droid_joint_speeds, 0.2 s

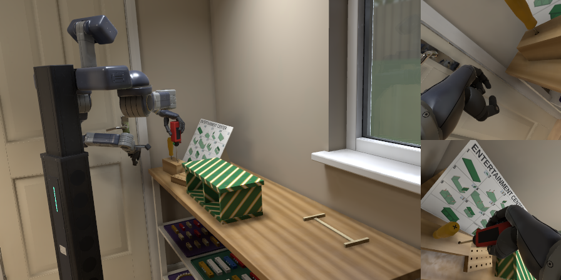R joints -30 87 -89 34 45 -103 88, 560 110 991, -4 -24 -97, 85 -51 10, 35, tips -1 20 123, 23 66 125, 6 74 126, -11 79 122, -28 67 109. L joints 71 44 -125 114 -23 -100 90, 410 269 842, 19 34 -92, -78 -52 -35, 8, tips 18 -30 107, 18 -64 108, 6 -43 74, -10 -40 66, -22 -39 59. Torso joints 589. Base. Camera -770 -1332 1330, 73 65 -20, 66 -75 -6

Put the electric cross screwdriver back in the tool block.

[0.00, 0.00, 0.00, 0.00, 0.00, 0.00, 0.00, 0.79, 0.004, -0.009, 0.005, 0.000, 0.008, 0.005, 0.000, 0.000, 0.000, 0.000, 0.000, 0.000, 0.000, 0.000, 0.000, 0.00, 0.00, 0.00, 0.00, 0.00, 0.00, 0.00, 0.91, 0.000, 0.000, 0.000, 0.000, 0.000, 0.000, 0.000, 0.000, 0.000, 0.000, 0.000, 0.000, 0.000, 0.000, 0.000, 0.000, 0.000, 0.000, 0.00]
